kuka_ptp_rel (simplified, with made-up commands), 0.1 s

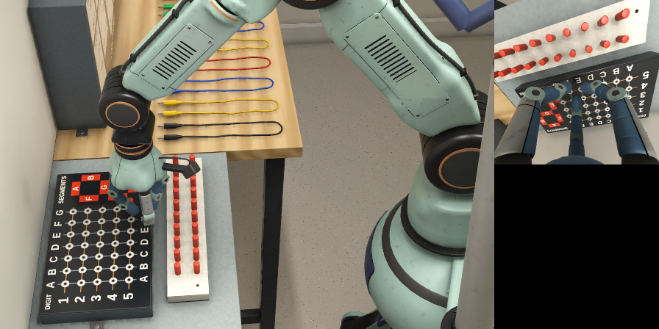R joints -13 27 106 -3 41 -52, 459 107 82, -1 -1 -100, 40 92 -1, 17, tips 0 -17 147, 14 8 146, -15 8 146. Torso joints 288. Base. Camera 57 838 1036, 20 -67 -72, -96 -29 1

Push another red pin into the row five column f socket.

PTP_REL {A1 -2.22, A2 -0.82, A3 2.66, A4 -0.53, A5 -1.75, A6 2.69}
GRIP(18.1)
